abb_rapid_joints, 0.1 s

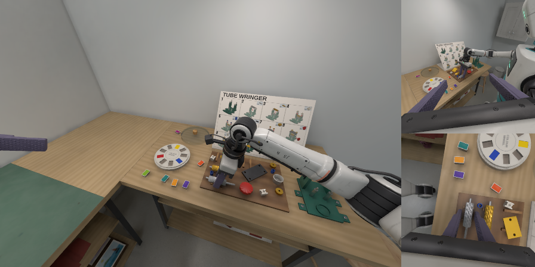R joints 69 21 -70 90 -107 90 -15, 488 -25 26, 4 20 -98, 98 -19 0, 38. L joints -29 56 83 127 -39 91 -12, 261 299 341, 44 -82 -38, -80 -54 25, 128. Torso joints 304. Base. Camera 157 9 489, 81 9 -58, 11 -99 0
T_ROB_R: MoveAbsJ [68.6,20.6,-69.9,89.8,-107.4,90.1,-15.1], vmax, fine, tool0;
T_ROB_R: g_MoveTo 38.2;
T_ROB_L: MoveAbsJ [-28.9,56.4,83.1,127.2,-38.8,90.5,-12.1], vmax, fine, tool0;
T_ROB_L: g_MoveTo 128.0;
Set_torso [304.0];
Set_base [0.0,0.0,0.0];

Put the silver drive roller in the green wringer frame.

T_ROB_R: g_MoveTo 0.2;
